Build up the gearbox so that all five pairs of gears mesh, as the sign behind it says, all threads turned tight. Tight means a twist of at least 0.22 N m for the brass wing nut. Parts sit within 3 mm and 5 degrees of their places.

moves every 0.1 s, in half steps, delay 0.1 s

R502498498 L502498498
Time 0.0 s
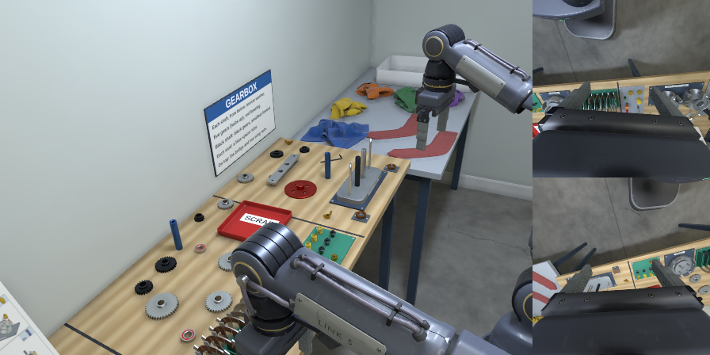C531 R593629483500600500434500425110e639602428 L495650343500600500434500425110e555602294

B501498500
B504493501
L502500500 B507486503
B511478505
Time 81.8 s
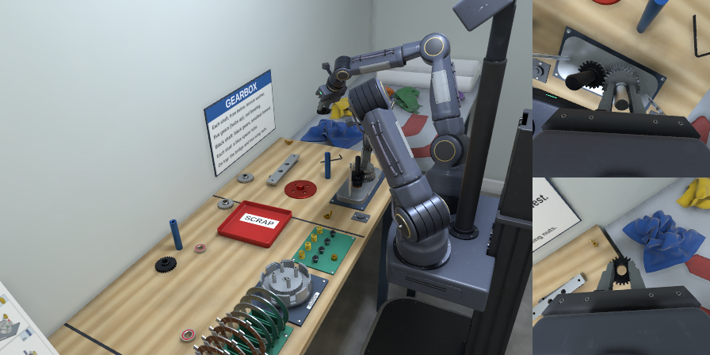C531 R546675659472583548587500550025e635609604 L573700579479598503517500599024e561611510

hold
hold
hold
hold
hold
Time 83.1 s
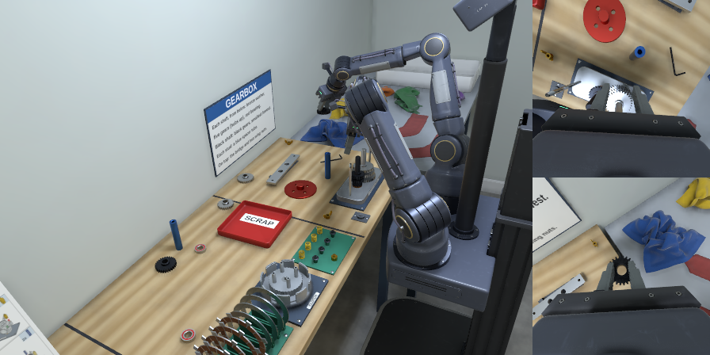C531 R546675659472583548587500550025e635609604 L556685583476597505521500598041e557610505

L390514522503510512500
L390518520503512512500
L390520522505512512500
L390522520505510512500
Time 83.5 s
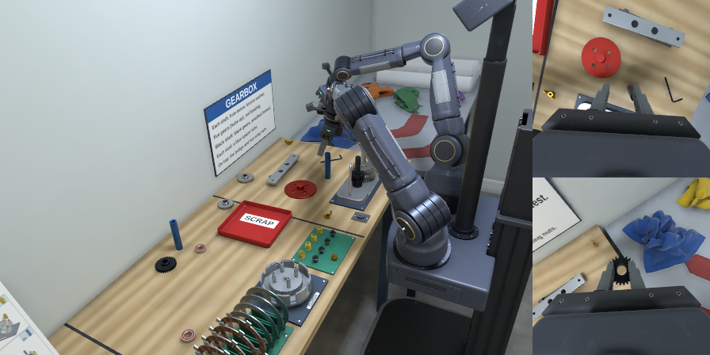C531 R546675659472583548587500550025e635609604 L533688588469595508528501596041e551614506

L390522522505510512500
L392522522505512512500
L392520522507512513500
L390520520507512513500
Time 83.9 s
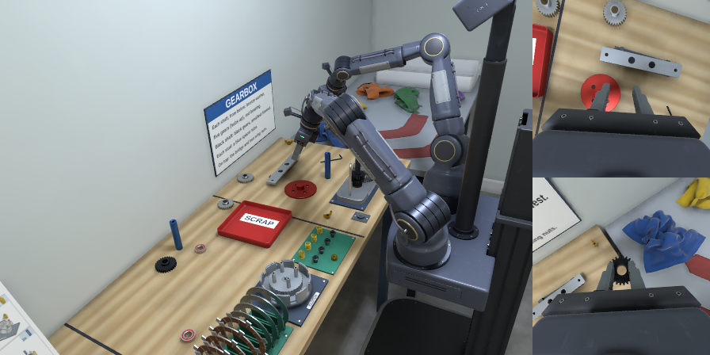C531 R546675659472583548587500550025e635609604 L508694593462591515536500593041e542621509

L392520520505512512500
L394520520505512512500
L394522522507510513500
L392524522507510511500
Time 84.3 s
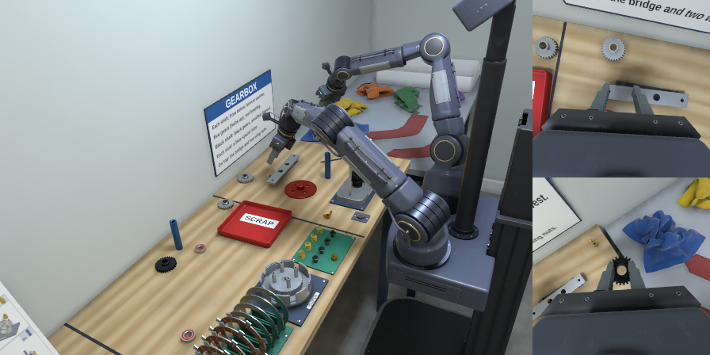C531 R546675659472583548587500550025e635609604 L488698597457588520543501590041e537627512

L394526520505510510500
L404528519505508508500
L425530516506506506500
L449532510504504506500
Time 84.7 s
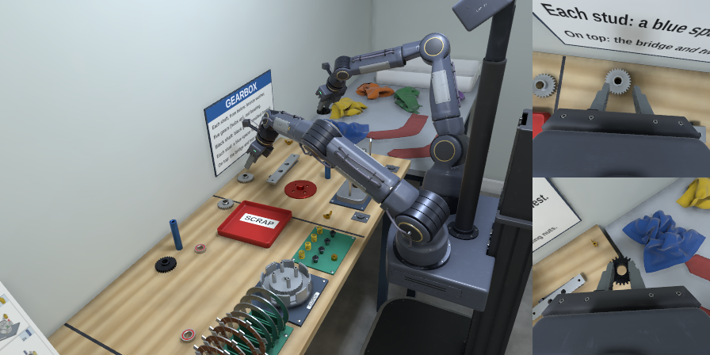C531 R546675659472583548587500550025e635609604 L467704601453584526548500588041e530639516

L473524506
L492512499
L500500498502500500500
hold
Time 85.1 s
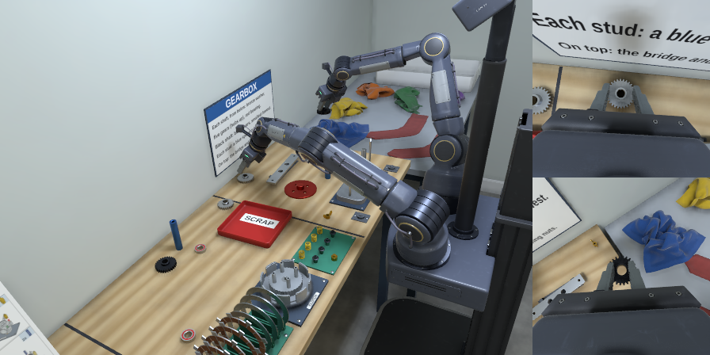C531 R546675659472583548587500550025e635609604 L462708603451583527550501587041e528646519

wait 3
L502498498
hold
hold
L502518498
L502536500
L500540498
